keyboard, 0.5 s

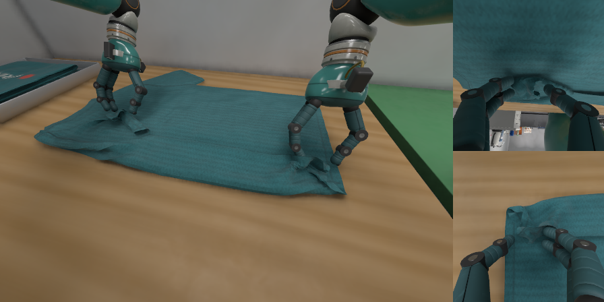R 171 215 208, -10 86 -49, -98 1 22, 45, tips 0 -31 146, 12 32 147, -12 30 147. L -270 210 373, -13 82 -56, 97 1 -22, 48, tips 0 34 145, 12 -31 147, -12 -30 147. Base. Head 25 45. Camera 248, 0 71 71, 100 0 0

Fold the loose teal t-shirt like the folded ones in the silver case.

R> d5 s1 z6 L> z3 thumb 0 -1 0 index 0 1 0
